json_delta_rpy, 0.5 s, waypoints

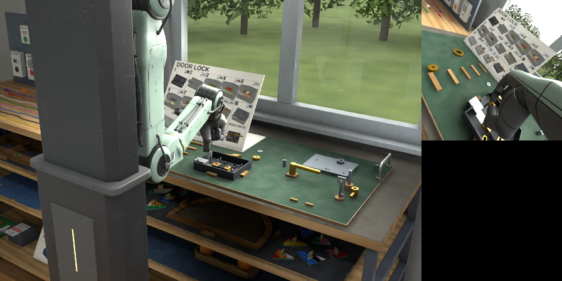R 515 106 78, 4 3 -100, 92 39 4, 2, tips 23 40 128, 25 69 131, 8 54 76, -13 52 67. Base. Camera -799 -758 735, 78 51 -37, 55 -83 1

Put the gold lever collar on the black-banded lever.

{"arm": {"position": {"x": -1.9, "y": -75.3, "z": -24.2}, "rotation": {"roll": 1.2, "pitch": -1.7, "yaw": -0.4}, "grip": 0.00, "thumb": {"thumb_x": 0.7, "thumb_y": 8.7, "thumb_z": -4.3}, "index": {"index_x": 1.1, "index_y": -9.6, "index_z": -5.4}, "middle": {"middle_x": 0.0, "middle_y": -0.4, "middle_z": 0.2}, "ring": {"ring_x": 0.0, "ring_y": -0.9, "ring_z": 0.7}}}
